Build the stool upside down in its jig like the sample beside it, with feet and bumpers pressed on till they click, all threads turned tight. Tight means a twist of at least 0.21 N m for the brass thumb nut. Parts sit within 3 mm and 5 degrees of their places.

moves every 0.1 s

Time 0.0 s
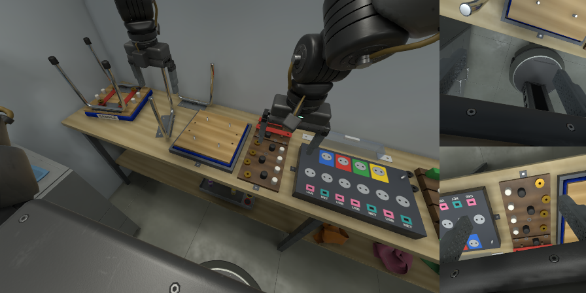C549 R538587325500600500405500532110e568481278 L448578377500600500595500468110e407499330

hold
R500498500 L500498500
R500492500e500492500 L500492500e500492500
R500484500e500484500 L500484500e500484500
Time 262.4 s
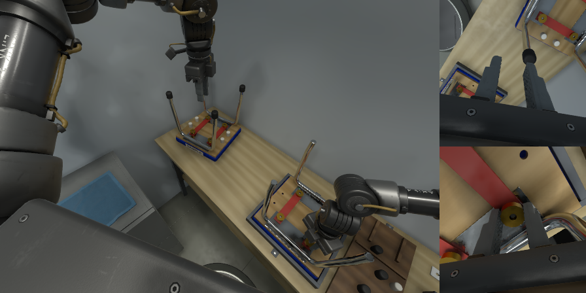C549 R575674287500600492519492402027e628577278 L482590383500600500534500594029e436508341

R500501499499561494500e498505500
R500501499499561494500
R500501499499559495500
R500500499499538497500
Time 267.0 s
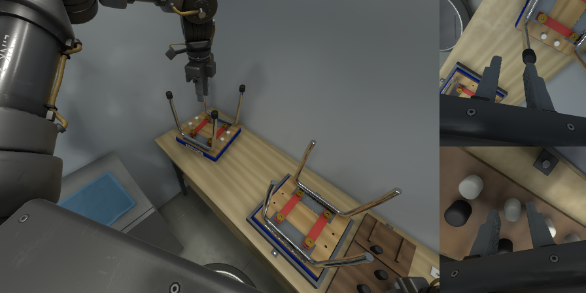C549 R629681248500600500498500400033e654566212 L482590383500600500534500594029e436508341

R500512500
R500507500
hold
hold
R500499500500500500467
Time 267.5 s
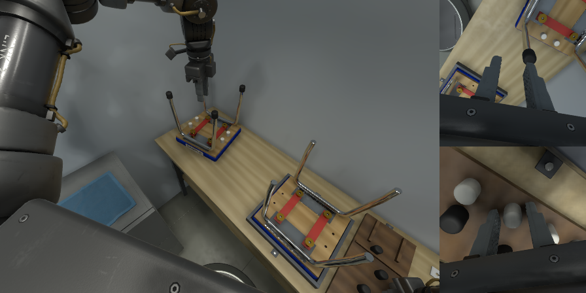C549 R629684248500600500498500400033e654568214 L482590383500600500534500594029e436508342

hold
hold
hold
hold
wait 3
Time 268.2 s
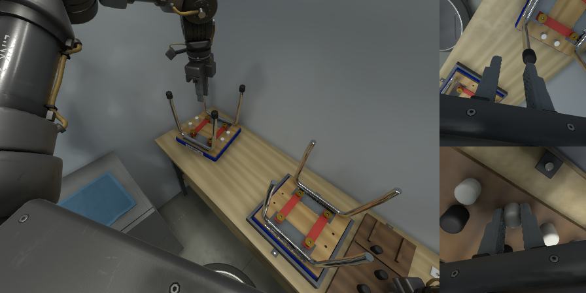C549 R629684248500600500498500400020e654568214 L482590383500600500534500594029e436508342

R499492500
R499483500
R497476503
R493474508
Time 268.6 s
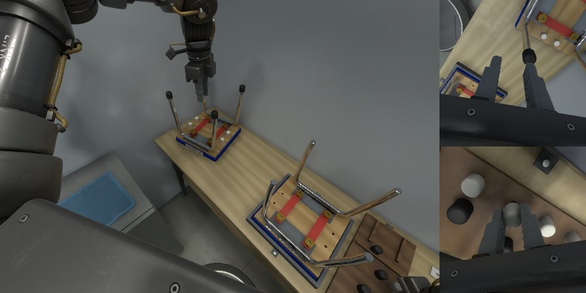C549 R629678248500600500498500400020e654565211 L482590383500600500534500594029e436508342

R484477519
R475484530e501499536
R468491538
R465494542
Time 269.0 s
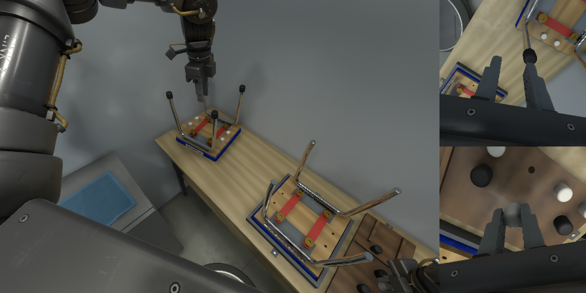C549 R619671259500600500498500400020e654565223 L482590383500600500534500594029e436508342

R463495543
R463494544
R464494544e481501563
R465494544e477500560
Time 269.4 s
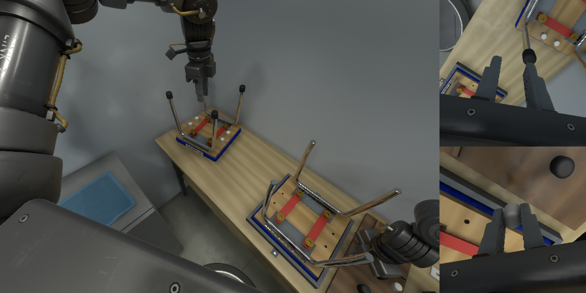C549 R604668278500600500498500400020e648567249 L482590383500600500534500594029e436508342

R465494545e475500555
R465493545e472499551
R466494546
R466494545
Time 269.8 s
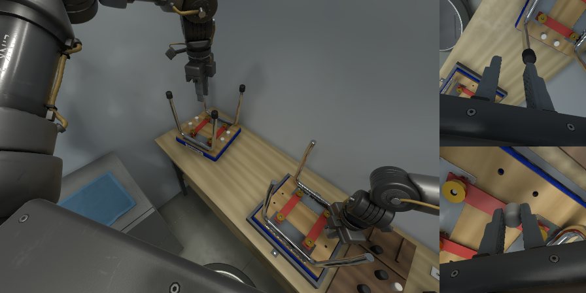C549 R590666296500600500498500400020e636567271 L482590383500600500534500594029e436508341

R467494545
R468494546
R468495548
R469496547
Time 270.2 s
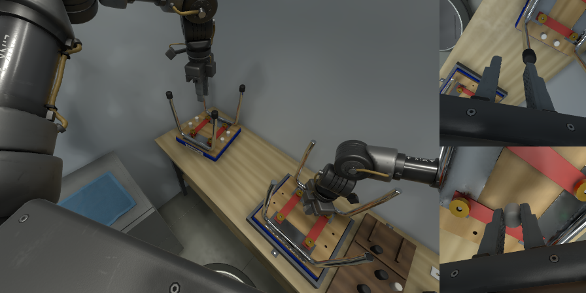C549 R576664316500600500498500400020e621567287 L482590383500600500534500594029e436508342

R472497545e462496530
R474499542
R481502531
R487504520
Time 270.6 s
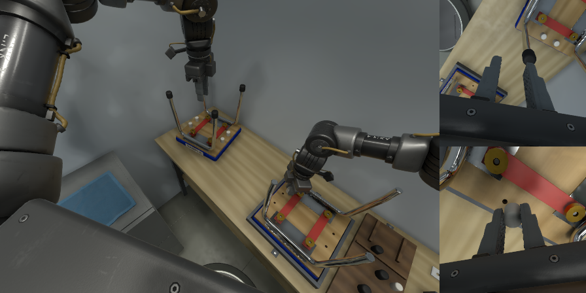C549 R565663333500600500498500400020e606566298 L482590383500600500534500594029e436508341

R495504509
hold
hold
hold
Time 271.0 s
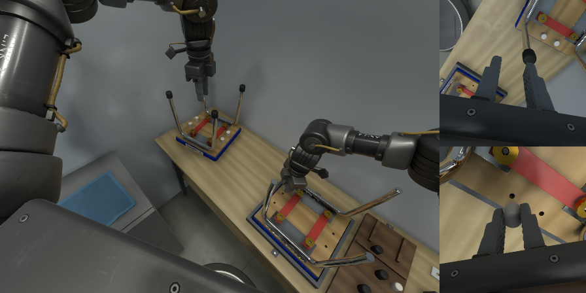C549 R564664335500600500498500400020e604567299 L482589383500600500534500594029e436508341

hold
R500506500
R501512500
R501518500
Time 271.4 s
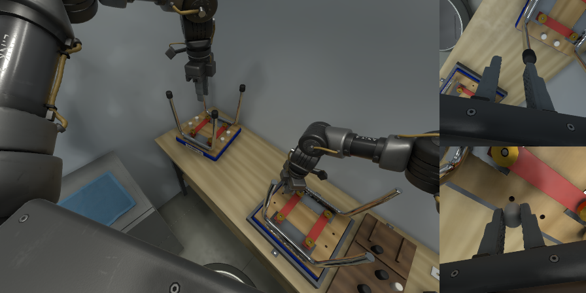C549 R564667335500600500498500400020e603568299 L482590383500600500534500594029e436508341

R501519501
R501518500
R500516500
R500514500
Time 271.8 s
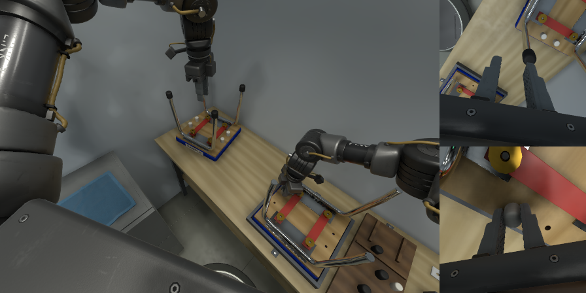C549 R564675335500600500498500400020e602573299 L482590383500600500534500594029e436508341

R500514499
R500513500
R500515500
hold
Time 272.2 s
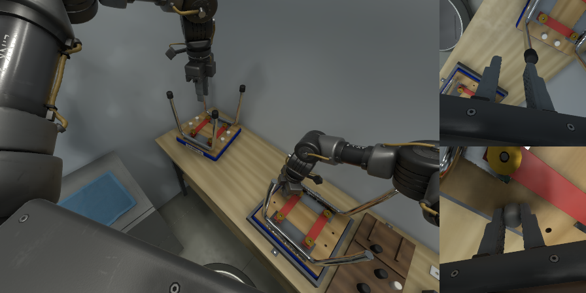C549 R565675337500600501498501400020e601575300 L482589383501600500534500594029e436508343

hold
R500511499
R500507499
R500502500
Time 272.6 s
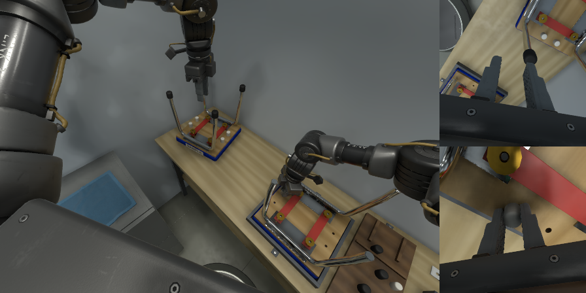C549 R564675336500600500498500400020e601575299 L482590383500600500534500594029e436508342

R499499500
R499498500
hold
hold
R499498500500500500514
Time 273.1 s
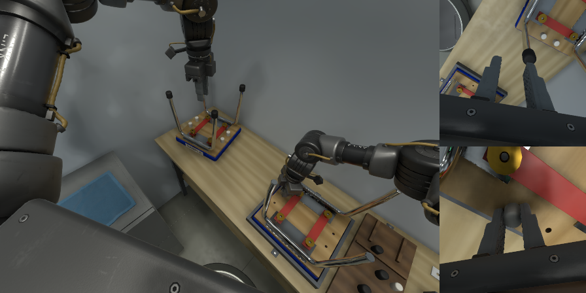C549 R564675335500600500498500400020e601574299 L482589383500600500534500594029e436507341

hold
hold
hold
hold
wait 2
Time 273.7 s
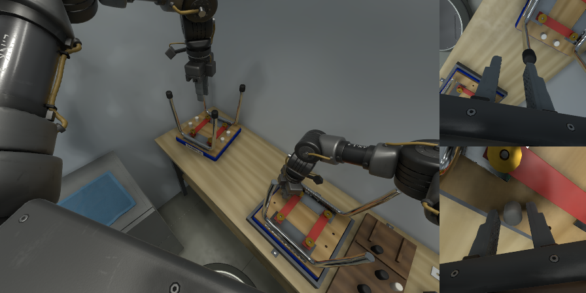C549 R564675335500600500498500400034e601574299 L482590383500600500534500594029e436508341

R501492499
R501484498
R505479491
R509480481e520484492
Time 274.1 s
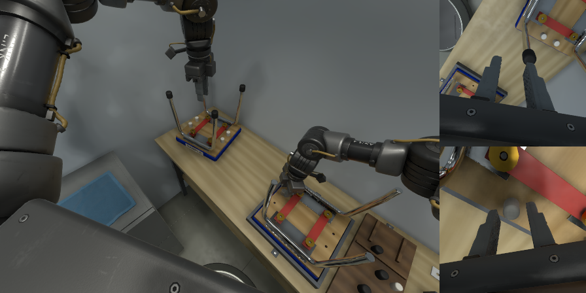C549 R565669334500600500498500400034e604571298 L482590383500600500534500594029e436508341

R517484469e531485484
R522490459
R526494453
R527496451
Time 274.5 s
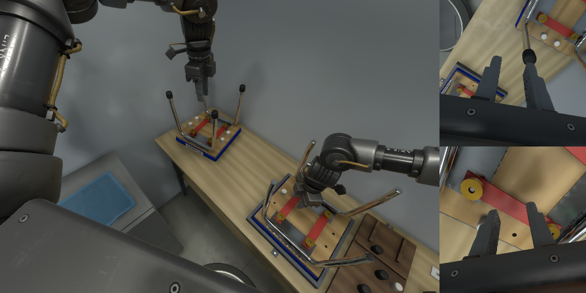C549 R573664319500600501498501400034e618567290 L482590383500600500534500594029e436508341

R527499450499499500500
R528500450499498500500
R528502451499497500500
R528503451499496500500e531498461
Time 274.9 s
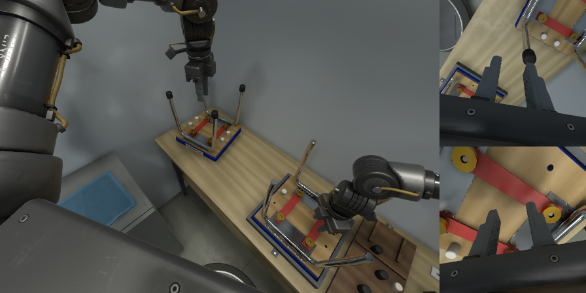C549 R585664298500600500501500400034e634567274 L482590383500600500534500594029e436508341

R528503451500496500500
R528503452500497500500
R528505451500497500500
R528505451
